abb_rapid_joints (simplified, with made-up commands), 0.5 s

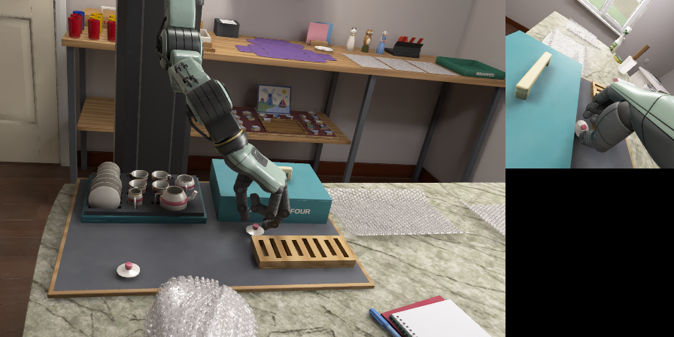R joints 1 25 69 33 -78 -66, 669 102 51, 0 -1 -100, 47 88 -1, 26, tips 19 33 149, 31 78 150, 8 79 150, -13 49 80. Torso joints 694. Base. Camera 1435 -238 557, -84 34 -43, 31 94 14
MoveAbsJ [1.5,24.9,69.0,33.0,-77.5,-65.7], v10, fine, tool0;
g_MoveTo 26.2;
Set_thumb [19.3,33.3,148.8];
Set_index [30.8,78.4,150.2];
Set_middle [8.2,78.9,149.9];
Set_ring [-13.4,48.7,80.1];
Set_torso [693.7];
Set_base [0.0,0.0,0.0];

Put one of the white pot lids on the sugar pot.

MoveAbsJ [1.6,25.1,66.2,33.9,-75.5,-67.3], v30, fine, tool0;
g_MoveTo 25.8;
Set_thumb [19.5,33.4,148.8];
Set_index [30.9,78.6,150.2];
Set_middle [8.2,79.0,149.6];
Set_ring [-13.4,48.7,80.4];
Set_base [0.1,0.0,0.0];
